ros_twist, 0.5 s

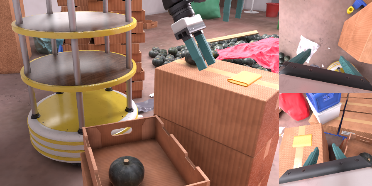R 758 -68 643, 55 6 -83, 12 -99 1, 52. L 583 441 700, 0 0 -100, 0 -100 0, 110. Camera 1145 -771 898, -62 66 -41, 73 69 0

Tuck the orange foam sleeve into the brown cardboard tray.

right_twist: {linear: {x: 0.041, y: 0.199, z: 0.032}, angular: {x: 0.00, y: 0.00, z: 0.24}}
right_gripper: {position: 0.052}
left_twist: {linear: {x: 0.000, y: 0.000, z: 0.000}, angular: {x: 0.00, y: 0.00, z: 0.00}}
left_gripper: {position: 0.110}
